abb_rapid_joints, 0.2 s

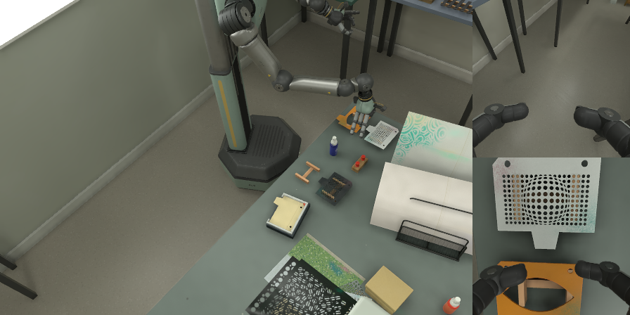R joints 27 4 8 74 -27 -91 133, 645 -284 856, 17 -3 -99, -41 -91 -4, 46, tips 0 -33 129, 23 103 129, 0 31 130, -23 103 129. L joints -6 52 -30 128 8 -52 138, 532 245 963, 82 -6 -57, -8 -100 -1, 43, tips 0 31 129, 23 -102 129, 0 -30 131, -23 -102 129. Torso joints 830. Base. Camera 564 -1557 2293, -26 55 -80, 96 24 -15
T_ROB_R: MoveAbsJ [26.6,3.6,7.7,74.2,-27.5,-91.4,133.1], vmax, fine, tool0;
T_ROB_R: g_MoveTo 45.7;
T_ROB_R: Set_thumb [0.0,-32.9,128.6];
T_ROB_R: Set_index [23.0,102.8,129.1];
T_ROB_R: Set_middle [0.0,30.5,130.2];
T_ROB_R: Set_ring [-23.0,102.8,129.1];
T_ROB_L: MoveAbsJ [-6.2,52.1,-30.4,127.9,8.5,-51.7,137.5], vmax, fine, tool0;
T_ROB_L: g_MoveTo 43.4;
T_ROB_L: Set_thumb [0.0,31.3,128.7];
T_ROB_L: Set_index [23.0,-102.3,129.4];
T_ROB_L: Set_middle [0.0,-29.8,130.9];
T_ROB_L: Set_ring [-23.0,-102.3,129.4];
Set_torso [830.4];
Set_base [0.0,0.0,0.0];

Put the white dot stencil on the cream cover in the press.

T_ROB_R: MoveAbsJ [34.1,4.5,7.0,59.4,-23.9,-90.7,133.2], vmax, fine, tool0;
T_ROB_R: g_MoveTo 46.0;
T_ROB_R: Set_thumb [0.0,-33.0,128.5];
T_ROB_R: Set_index [23.0,102.7,129.1];
T_ROB_R: Set_middle [0.0,30.8,130.3];
T_ROB_R: Set_ring [-23.0,102.7,129.1];
T_ROB_L: MoveAbsJ [-6.2,52.2,-30.4,127.9,8.5,-51.7,137.5], vmax, fine, tool0;
T_ROB_L: Set_thumb [0.0,31.7,128.7];
T_ROB_L: Set_index [23.0,-102.4,129.4];
T_ROB_L: Set_middle [0.0,-29.9,130.8];
T_ROB_L: Set_ring [-23.0,-102.4,129.4];
Set_base [0.1,-0.3,0.0];
